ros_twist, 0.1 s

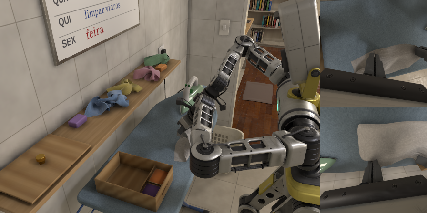R 457 -103 990, 53 8 -84, -15 99 0, 2. L 471 28 988, 48 -23 -85, -43 -90 0, 2. Base. Camera 236 941 1653, 30 -81 -50, -94 -33 -2

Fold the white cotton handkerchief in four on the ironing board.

right_twist: {linear: {x: -0.016, y: 0.010, z: 0.125}, angular: {x: 0.02, y: -0.04, z: 0.03}}
right_gripper: {position: 0.003}
left_twist: {linear: {x: -0.023, y: 0.018, z: 0.121}, angular: {x: -0.05, y: -0.02, z: 0.08}}
left_gripper: {position: 0.005}
cmd_vel: {linear: {x: 0.000, y: 0.000}, angular: {z: 0.00}}
